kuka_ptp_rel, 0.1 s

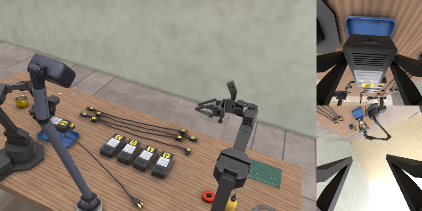R joints 5 5 79 81 100 -67, 393 -243 419, -24 96 -17, -93 -18 31, 66. L joints -22 -25 143 19 67 -112, 250 480 92, 6 -31 -95, 99 16 1, 65. Camera -580 -531 1072, 75 36 -56, 50 -86 10

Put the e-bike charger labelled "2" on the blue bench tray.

L: PTP_REL {A1 0.28, A2 1.08, A3 0.69, A4 0.02, A5 -1.58, A6 -0.36}
L: GRIP(58.8)
